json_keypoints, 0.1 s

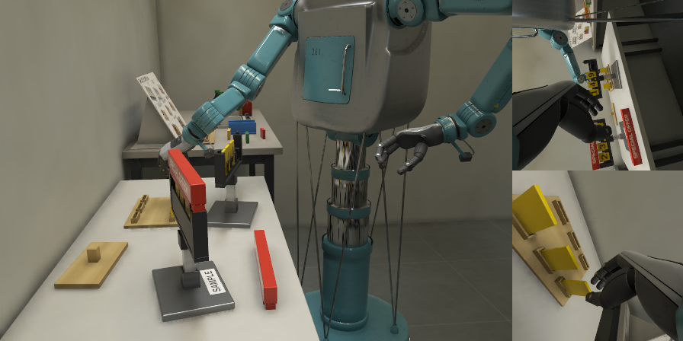R 526 -209 857, -27 -44 -86, 85 -53 0, 18, tips 15 31 125, 21 63 126, 4 63 126. L 236 342 944, 82 4 -58, -17 97 -17, 33, tips 15 -23 124, 21 -71 125, 4 -71 125. Base. Camera 1103 992 1216, -57 -78 -26, -81 59 -1
{"right": {"points": [559.2, -156.4, 960.3, 510.4, -198.9, 857.5, 542.5, -218.8, 857.4], "thumb": [14.5, 30.6, 124.8], "index": [21.1, 63.4, 125.6], "middle": [3.6, 63.4, 125.9]}, "left": {"points": [138.5, 337.2, 1012.9, 231.9, 367.9, 939.1, 240.9, 316.1, 948.2], "thumb": [15.3, -22.8, 124.3], "index": [20.7, -71.0, 125.2], "middle": [3.8, -71.3, 125.4]}, "base": [0.0, 0.0, 0.000]}

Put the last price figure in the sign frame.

{"right": {"points": [559.0, -155.4, 943.4, 512.8, -199.4, 840.5, 540.2, -216.3, 840.4], "thumb": [15.5, 35.6, 124.8], "index": [21.1, 60.4, 125.6], "middle": [3.6, 59.4, 125.9]}, "left": {"points": [138.5, 337.3, 1012.8, 231.9, 368.1, 939.0, 241.0, 316.0, 948.2], "thumb": [15.5, -22.9, 124.3], "index": [20.7, -70.8, 125.2], "middle": [3.8, -71.5, 125.3]}, "base": [0.1, 0.2, 0.000]}
